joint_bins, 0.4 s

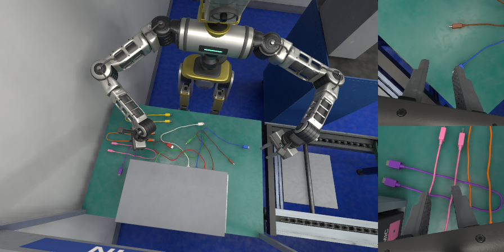R joints 74 48 -92 98 52 -94 122, 484 -321 108, 18 -47 -86, -93 -36 0, 30. L joints 60 73 -59 106 91 -77 -25, 444 314 191, 19 -28 -94, -82 -57 0, 34. Torso joints 455. Base. Camera 667 -42 971, -35 -1 -94, -14 99 4

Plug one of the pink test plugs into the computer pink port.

108 142 136 87 131 144 141 69 128 128 128 128 128 128 128 78 128 128 128 128
